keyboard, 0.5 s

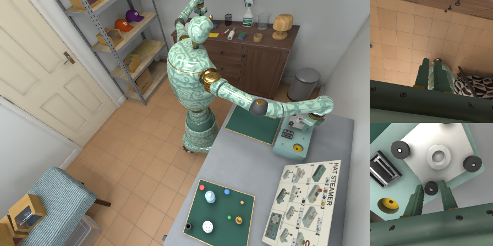R 529 966 537, 0 100 0, 79 0 62, 31. L -1 839 1731, -1 100 0, 85 1 -53, 11. Base. Camera 1072, -16 81 56, 98 19 0

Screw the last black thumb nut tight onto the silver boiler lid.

R> q3 x13
